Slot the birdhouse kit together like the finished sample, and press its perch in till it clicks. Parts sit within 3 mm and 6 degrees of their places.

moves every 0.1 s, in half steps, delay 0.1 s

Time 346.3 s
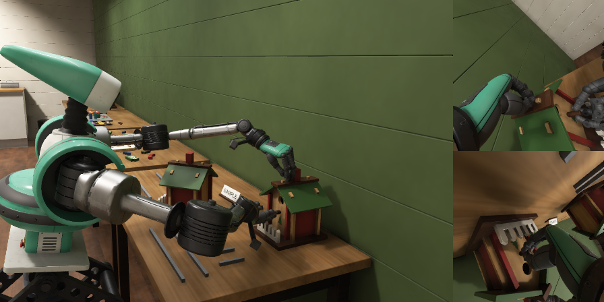C513 R541622549581503558451557566000t515543622i524549624m506562627r490543556l478542551e493582428 L553593556541591493436534569000t515453623i524449625m508447625r490457556l478458551e439569591

R513514501527500516500t500510496i499500501m499485495
R513506501505500503500
R511498503483502490500t502510496i498496498
R512490505471502483500
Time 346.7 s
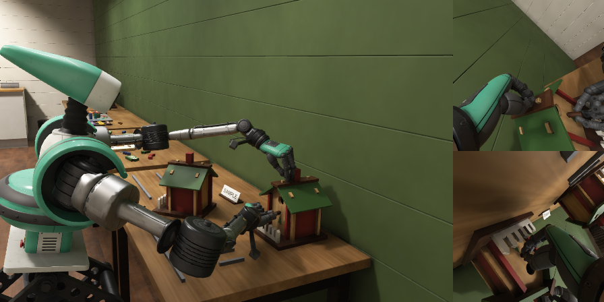C513 R541624549581502559446542573000t515543622i523550625m505561628r490543556l478542551e491590426 L553593556541591493436534569000t515453623i524449625m508447625r490457556l478458551e439569591

R511490503473502484500
R513496503495502497500t501510496m501487494
R511506503517500510500
R513512501529500517500
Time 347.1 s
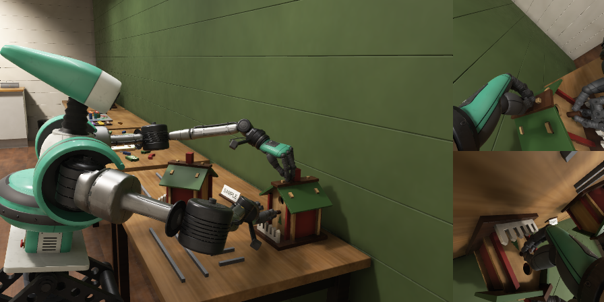C513 R541623549581503558451556566000t515543622i523551624m505561628r490543556l478542551e494581428 L553593556541591493436534569000t515453623i524449625m508447625r490457556l478458551e439569591

R513514501527500516500
R513506501505500503500
R511496503483502490500
R511490503471502483500
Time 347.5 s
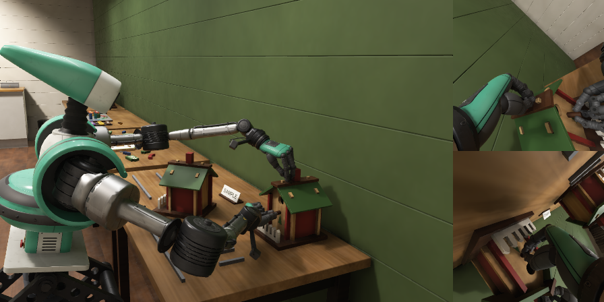C513 R541624549581502559446542573000t514543622i522548623m505562628r490543556l478542551e491589426 L553593556541591493436534569000t515453623i524449625m508447625r490457556l478458551e439569591

R512490505473502484500
R512498505495502497500
R511508503517500510500
R511512503529500515500
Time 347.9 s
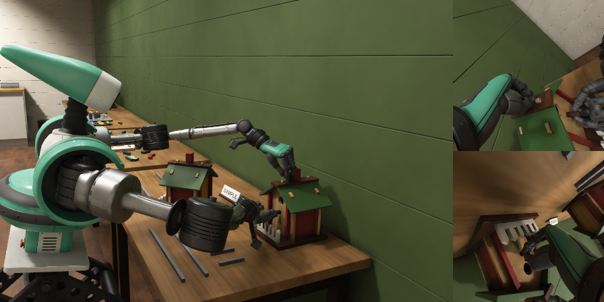C513 R541623549582503558451556566000t514543622i523548623m505562628r490543556l478542551e494581429 L553593556541591493436534569000t515453623i524449625m508447625r490457556l478458551e439569591

R513514501527500516500
R511508501505500505500
R511498503483502490500
R512492505471502483500
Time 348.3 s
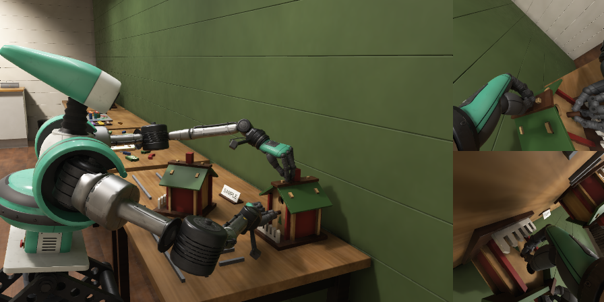C513 R541624549581502559446542573000t513542622i522547623m506562628r490543556l478542551e491589427 L553593556541591493436534569000t515453623i524449625m508447625r490457556l478458551e439569591

R512490505471502485500
R512496505491500496500
R514504505512500507500
R513510503524500512500
